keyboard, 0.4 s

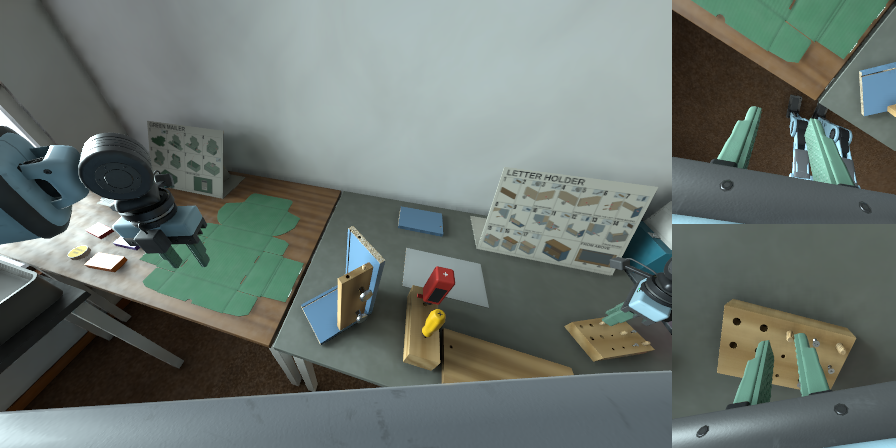R 725 586 247, 0 100 1, 82 -1 58, 22. L -290 363 266, -1 100 0, 100 1 6, 44. Base. Head -3 45. Camera 1422, 0 70 71, 100 0 0

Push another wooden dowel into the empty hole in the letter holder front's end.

R> d6 f24 q1
